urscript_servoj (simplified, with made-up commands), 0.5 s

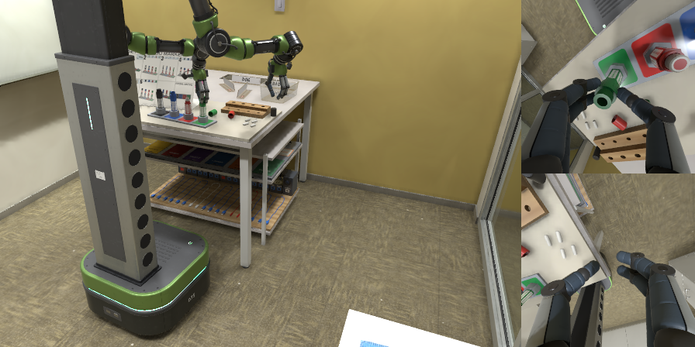R joints 33 12 79 38 -103 76, 483 -405 937, 0 0 -100, -25 -97 0, 24, tips 0 -21 145, 12 20 147, -12 20 147. L joints -43 9 76 -25 -88 -81, 405 -64 880, -15 -20 -97, 56 79 -25, 22, tips 0 20 144, 12 -18 146, -12 -19 147. Torso joints 807. Base. Camera -1124 -1146 1437, 80 40 -45, 46 -89 2
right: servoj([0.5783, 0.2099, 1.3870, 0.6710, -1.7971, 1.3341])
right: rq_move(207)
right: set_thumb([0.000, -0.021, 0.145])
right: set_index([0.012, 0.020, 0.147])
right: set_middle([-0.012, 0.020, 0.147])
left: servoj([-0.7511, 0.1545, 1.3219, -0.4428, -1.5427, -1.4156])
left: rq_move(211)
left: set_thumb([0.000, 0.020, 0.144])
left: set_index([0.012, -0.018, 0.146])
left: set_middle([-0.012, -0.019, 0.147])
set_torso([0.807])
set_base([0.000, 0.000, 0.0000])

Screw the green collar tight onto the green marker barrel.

right: set_index([0.012, 0.020, 0.146])
left: servoj([-0.7379, 0.1208, 1.3616, -0.2329, -1.0905, -2.5796])
left: rq_move(240)
left: set_thumb([0.000, 0.010, 0.141])
left: set_index([0.012, -0.011, 0.144])
left: set_middle([-0.012, -0.011, 0.144])
set_base([0.000, 0.000, 0.0001])
